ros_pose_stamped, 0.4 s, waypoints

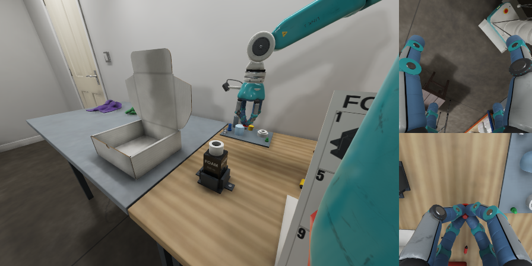R 326 -488 131, 2 1 -100, -56 -83 -1, 4, tips 0 -9 123, 8 0 123, 0 9 123, -10 0 123. L 358 327 378, 0 0 -100, 0 -100 0, 126, tips 0 73 123, 73 0 123, 0 -73 123, -73 0 123. Base. Head -46 26. Camera 141 -66 293, 63 -65 -43, -72 -70 0
right_pose: {position: {x: 0.3265, y: -0.4885, z: 0.1308}, orientation: {x: -0.956, y: 0.293, z: -0.007, w: 0.006}}
right_gripper: {position: 0.0045}
right_thumb: {thumb_x: 0.0000, thumb_y: -0.0088, thumb_z: 0.1230}
right_index: {index_x: 0.0082, index_y: 0.0000, index_z: 0.1229}
right_middle: {middle_x: 0.0000, middle_y: 0.0091, middle_z: 0.1230}
right_ring: {ring_x: -0.0097, ring_y: 0.0000, ring_z: 0.1230}
left_pose: {position: {x: 0.3578, y: 0.3275, z: 0.3784}, orientation: {x: 1.000, y: 0.000, z: -0.001, w: 0.001}}
left_gripper: {position: 0.1261}
left_thumb: {thumb_x: 0.0000, thumb_y: 0.0727, thumb_z: 0.1231}
left_index: {index_x: 0.0728, index_y: 0.0000, index_z: 0.1231}
left_middle: {middle_x: 0.0000, middle_y: -0.0728, middle_z: 0.1231}
left_ring: {ring_x: -0.0728, ring_y: 0.0000, ring_z: 0.1231}
base: {forward: 0.0000, left: 0.0000, turn_left: 0.000}
head: {pan: -0.798, tilt: 0.447}

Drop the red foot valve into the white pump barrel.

right_pose: {position: {x: 0.3167, y: -0.3492, z: 0.1591}, orientation: {x: -0.956, y: 0.293, z: -0.009, w: 0.009}}
right_gripper: {position: 0.0000}
right_thumb: {thumb_x: 0.0000, thumb_y: -0.0026, thumb_z: 0.1196}
right_index: {index_x: -0.0016, index_y: 0.0000, index_z: 0.1172}
right_middle: {middle_x: 0.0000, middle_y: -0.0005, middle_z: 0.1181}
right_ring: {ring_x: -0.0003, ring_y: 0.0000, ring_z: 0.1178}
left_pose: {position: {x: 0.3579, y: 0.3273, z: 0.3784}, orientation: {x: 1.000, y: 0.000, z: -0.001, w: 0.001}}
base: {forward: 0.0001, left: 0.0000, turn_left: 0.000}
